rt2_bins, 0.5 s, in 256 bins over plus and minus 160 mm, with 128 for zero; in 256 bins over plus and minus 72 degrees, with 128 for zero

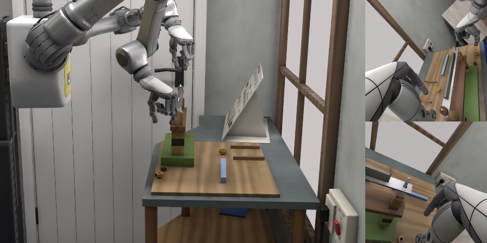R 435 -166 186, 1 3 -100, 85 -52 -1, 24, tips 14 21 134, 17 77 135, 7 47 80, -11 43 71. L 533 130 318, 2 1 -100, -53 85 0, 20, tips 14 -26 134, 16 -76 135, 7 -47 80, -11 -43 71. Camera 232 -1849 609, 15 96 -25, 99 -15 1

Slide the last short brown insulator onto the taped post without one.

0 128 128 51 125 129 115 199 128 128 128 127 127 128 128 128 128 128 128 128 128 128 128 128 128 128 205 128 128 128 128 128 128 128 128 128 128 128 128
